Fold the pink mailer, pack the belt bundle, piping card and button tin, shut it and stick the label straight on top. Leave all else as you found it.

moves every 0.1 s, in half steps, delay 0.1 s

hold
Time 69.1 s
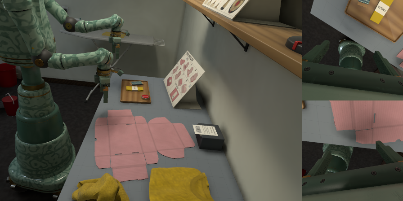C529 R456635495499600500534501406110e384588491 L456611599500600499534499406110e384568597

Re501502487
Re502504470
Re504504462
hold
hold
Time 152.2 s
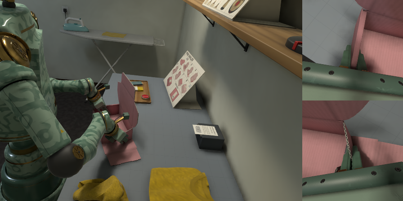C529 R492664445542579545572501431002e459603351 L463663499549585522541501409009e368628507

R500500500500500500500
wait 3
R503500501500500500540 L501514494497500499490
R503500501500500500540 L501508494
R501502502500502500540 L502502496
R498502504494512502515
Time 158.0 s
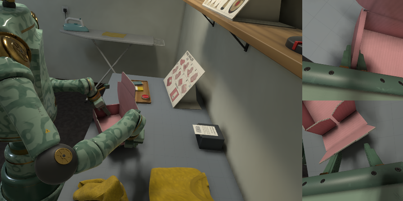C529 R495649422493589546600507502056e460592337 L463663499549585520542498409009e367627507

R493478526494550499500
R491480527494550499500
R490480528496550498500
R490480528497550495500
R488482529498550494500 L500508496
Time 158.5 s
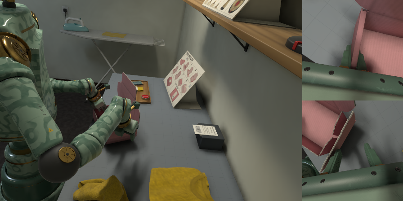C529 R493643429512591539591505459056e461593339 L464663499548585523542500409009e368628506

R487484532500550493500
R483488537503550493500
R481494541503550493500
R476498544505548492500
R475506550505544490500
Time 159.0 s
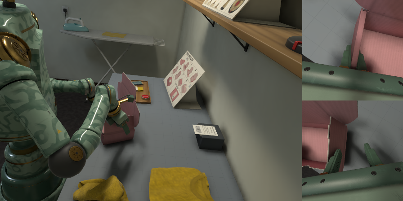C529 R489640437533590529564501423056e461601350 L464663499549585522541500409009e368628506

R473518553503538491500
R479538545503528493500
R487560525
R496570505
R503570493500500500500
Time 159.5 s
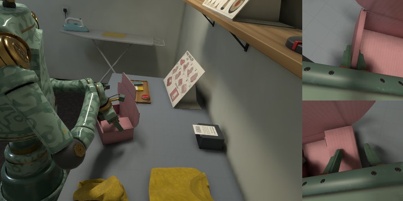C529 R484647448546587520540500408056e455613366 L464663498549585522541500409009e368628506

R503564491
R502556489
R502542489
hold
hold
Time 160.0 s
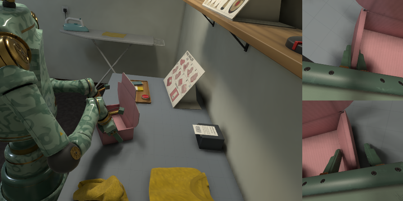C529 R484662446546587521540501408056e453614363 L464663498549584522541500409009e368628506

R502502499
hold
R500500500500500500460
R501498502500500500460
R501498502499500498460
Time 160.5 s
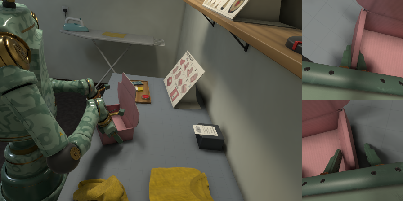C529 R484662446545587521540501408042e453614363 L464663498549584522541500409009e368628506

R502502496496500498490
R500502500497500499492
R499502506498500501495
R501500502500500500487
hold
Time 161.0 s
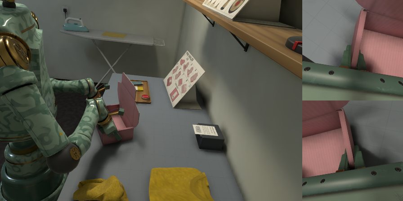C529 R484662446546587520540500408009e453614363 L464663498549584522541500409009e368628506

hold
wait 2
R499504503502500499506
R499508503e503498501
R499514503e502498499
R499518503502500496500e497502499
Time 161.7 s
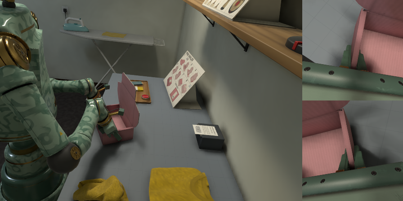C529 R484662446546586520540500408009e453613363 L464663498549584522541500409009e368628506

R499522503502500496500e494504499
R498526504503502498506
R497522502
hold
hold
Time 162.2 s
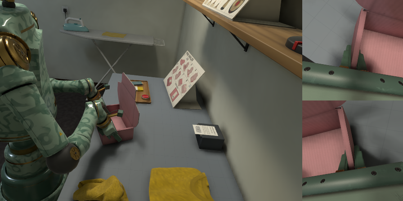C529 R485664446549585521540500408010e452614362 L463663498549584522541500409009e368628506

R501500502500500500500
hold
hold
hold
R500500500
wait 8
R500500500500500500535 L501504497
R500496500 L501500497
R497482499 L501498497
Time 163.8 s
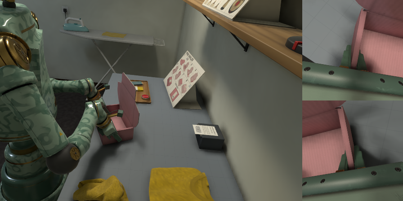C529 R485664446548585522540500408009e452614362 L464663498549584522541500409009e367628506

R493464500
R487440499501498502500
R483422492500498504500
R485420477498500508500e510490489
R486424459495502510500e512484482 L504500502500502500500
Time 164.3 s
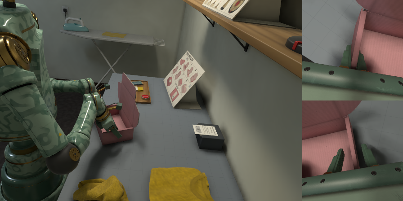C529 R482652445547585522541500409044e452613361 L464663498549585521541500409009e368628506

R493436433493502514500 L519500514500506500500
R498452416491502520500 L538500525500512500500
R502468415491504520500 L554500536500516500500
R504478421490504518500 L562500543500518500500
R502482418490504518500 L564500544500518500500
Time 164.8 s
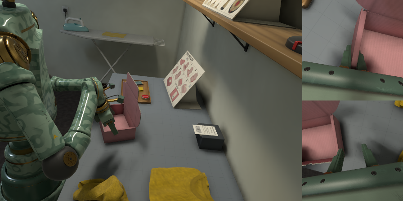C529 R480637429535592517540501408044e455606350 L471663502550585518533500406009e374626511

R502480408490504521500 L563500542500518500500
R501478399491504523500 L563500542500520500500
R501476399490504521500 L563500542500520500500e553474544
R498478416490504518500 L556500538500516500500e547474536
R497484440493502514500 L545500528500512500500
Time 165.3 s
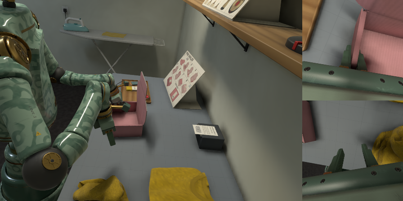C529 R481632405519598508537501407044e455589331 L488663513552585508516500401009e388621522

R497490466 L525500517500508500500
L509500506
hold
R500500500
hold
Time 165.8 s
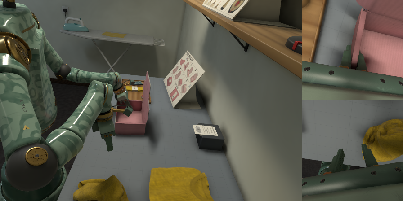C529 R480629397513599505536500407044e454581324 L494663517553585505510500400009e393618526

hold
L499500498500500500535
hold
hold
hold
L496486500
